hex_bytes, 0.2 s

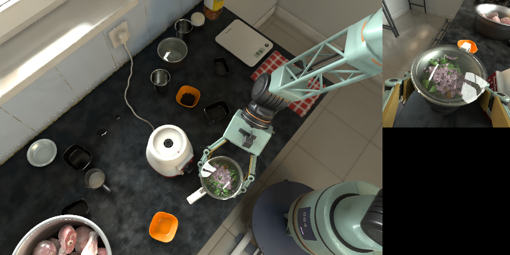R 127 868 148, -36 71 -61, -86 1 51, 117. Base. Camera 966, 4 93 36, 100 -4 0

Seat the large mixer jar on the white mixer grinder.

96F80668080080080072A800800800
